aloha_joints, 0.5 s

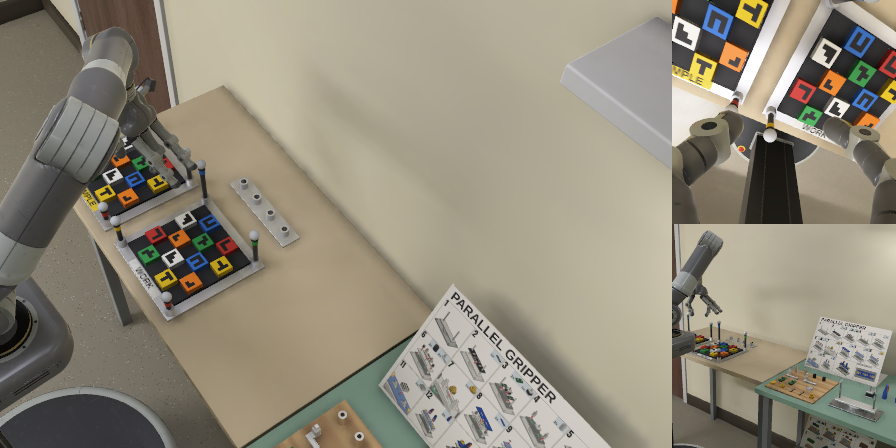R joints 29 35 73 110 -61 79 107, 486 205 228, -1 -6 -100, 34 -94 5, 69, tips 0 -47 176, 30 125 157, 0 45 179, -30 125 157. Torso joints 756. Base. Camera 18 -880 1476, 43 43 -79, 75 -66 5
[0.513, 0.612, 1.271, 1.928, -1.070, 1.375, 1.874, 0.45, 0.000, -0.047, 0.176, 0.030, 0.125, 0.157, 0.000, 0.045, 0.179, -0.030, 0.125, 0.157, 0.756, 0.000, 0.000, 0.000]

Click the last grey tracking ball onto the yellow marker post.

[0.494, 0.618, 1.263, 1.859, -1.089, 1.407, 1.754, 0.45, 0.000, -0.047, 0.176, 0.030, 0.125, 0.157, 0.000, 0.045, 0.179, -0.030, 0.125, 0.157, 0.756, 0.000, 0.000, 0.000]
